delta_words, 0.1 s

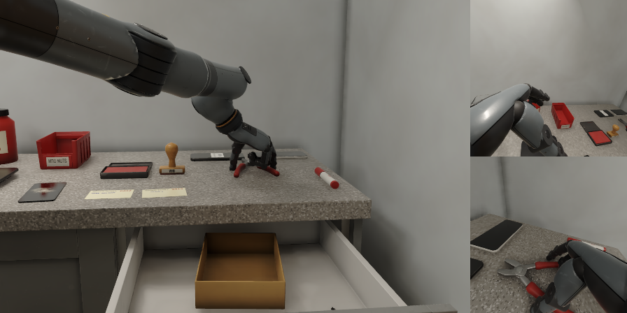R 45 246 1080, -2 92 39, 100 4 -3, 58, tips 17 -4 124, 28 97 125, 6 44 75, -13 40 67. L -619 -33 881, 70 67 26, 20 17 -97, 96, tips 17 13 122, 29 -106 124, 6 -107 125, -18 -107 121. Camera 1119, 0 20 98, 100 0 0

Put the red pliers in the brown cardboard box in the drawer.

R down 3 tipaway 0 close 15t500511500i499489500m500500499r500500499 L right 0
